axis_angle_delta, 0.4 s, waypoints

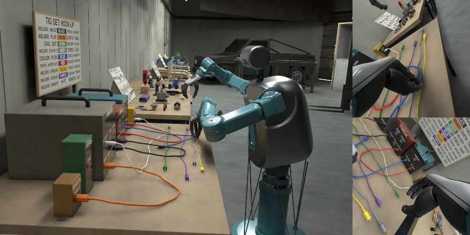R 488 -295 1013, 4 -14 -99, 96 27 0, 30, tips 15 24 124, 23 69 125, 6 69 126. L 450 -46 830, 2 -3 -100, -60 80 -3, 0, tips 15 -34 125, 24 -50 125, 5 -49 126. Base. Camera 506 1811 1324, 3 -98 -21, -100 -4 3

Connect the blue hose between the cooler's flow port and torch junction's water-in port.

right position: 0.1 0.0 0.0; rotation: 0.35 -0.91 0.22 0.2; gripper: 2.9; thumb: 0.0 -0.1 0.0; index: 0.0 0.0 0.0; middle: 0.1 -0.1 0.0
left position: 0.0 0.0 -0.1; rotation: 0.28 0.20 -0.94 0.2; gripper: 3.0; thumb: 0.0 1.1 -0.1; index: 0.0 -2.0 0.0; middle: 0.1 -2.1 -0.1
base: 0.1 0.0 0.0
